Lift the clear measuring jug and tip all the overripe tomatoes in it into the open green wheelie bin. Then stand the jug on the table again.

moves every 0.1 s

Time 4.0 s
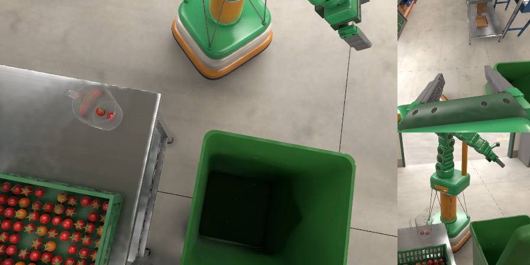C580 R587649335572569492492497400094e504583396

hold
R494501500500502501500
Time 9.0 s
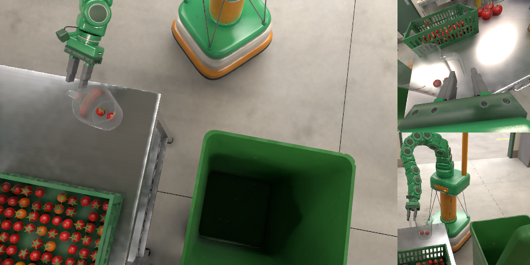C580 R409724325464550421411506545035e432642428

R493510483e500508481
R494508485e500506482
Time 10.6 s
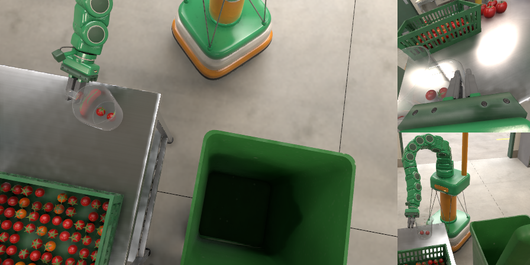C580 R404730315464550421411506545013e432647415

R500491500
R500482500
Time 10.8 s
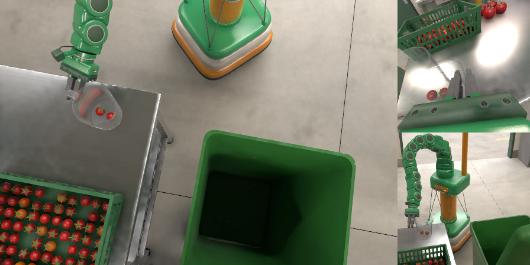C580 R404729315463550422411505545013e433645415

R501474500
R502465499
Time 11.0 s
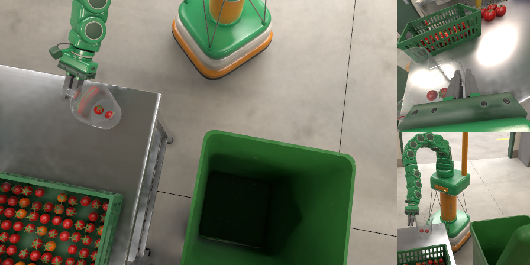C580 R405723315464550422411506545013e434640415

R505459497499499500500
R512455492498497500500e513466502
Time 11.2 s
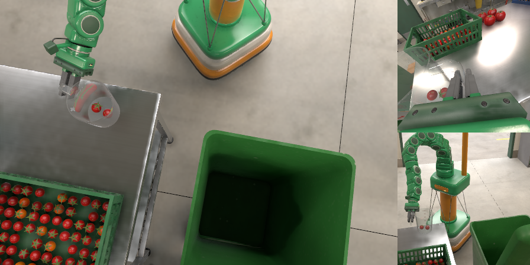C580 R405715315464550421411505545013e436633416

R520456487498496500500e516467498
R528460482497495501500e518473495
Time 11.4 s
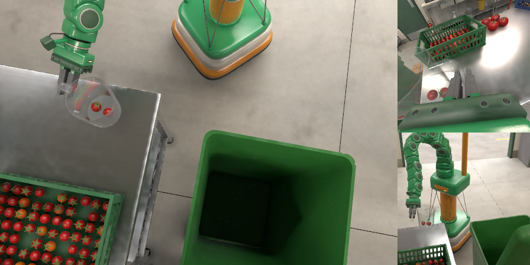C580 R408708313465549420410506543013e439626415

R535464477497493502500
R539472473497492503500
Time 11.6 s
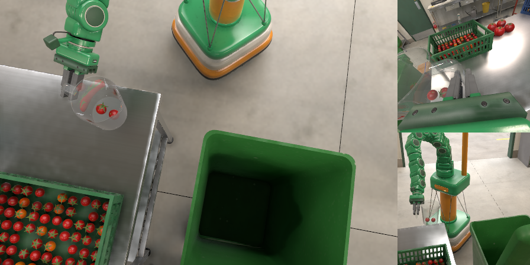C580 R415699309468548418408505539013e444620413

R541477469497492504500
R541480467498492505500
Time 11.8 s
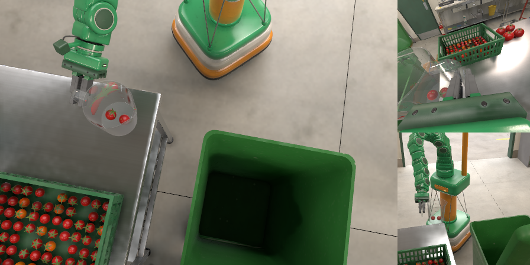C580 R423694303472545416406503534013e448618409

R542483465498491505500e521492474
R541486464498491506500
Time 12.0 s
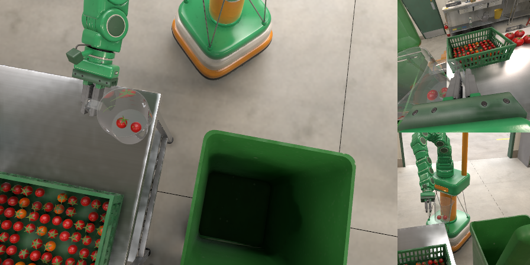C580 R435689293476543413403499526013e454615403

R541488464498491507500
R541489464498492508500
